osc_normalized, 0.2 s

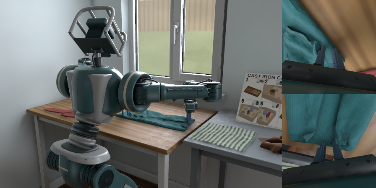R 462 -268 785, 3 1 -100, 84 54 3, 20. L 351 110 795, 2 -3 -100, -64 76 -3, 20. Base. Camera -810 -861 1291, 78 57 -24, 59 -81 -1

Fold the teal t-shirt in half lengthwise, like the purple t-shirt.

[-0.044, -0.026, 0.001, -0.026, 0.034, 0.013, 0.56, -0.036, 0.046, 0.003, 0.031, 0.033, -0.001, 0.58, 0.000, 0.000, 0.000]
